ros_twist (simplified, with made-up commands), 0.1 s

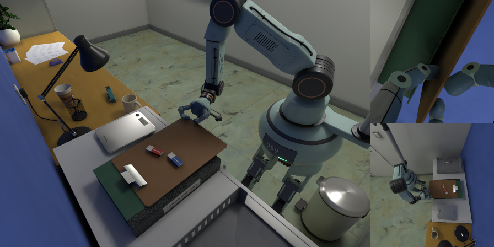R 325 -255 65, 91 36 -20, 21 0 98, 15, tips 0 3 143, 17 13 109, -16 15 109. Camera 724 232 632, -47 -59 -66, -77 64 -3

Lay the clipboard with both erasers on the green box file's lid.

twist: {linear: {x: -0.002, y: -0.002, z: -0.035}, angular: {x: -0.30, y: 0.43, z: 0.00}}
gripper: {position: 0.024}
thumb: {thumb_x: 0.000, thumb_y: 0.000, thumb_z: 0.000}
index: {index_x: 0.000, index_y: 0.000, index_z: 0.000}
middle: {middle_x: 0.000, middle_y: 0.000, middle_z: 0.000}
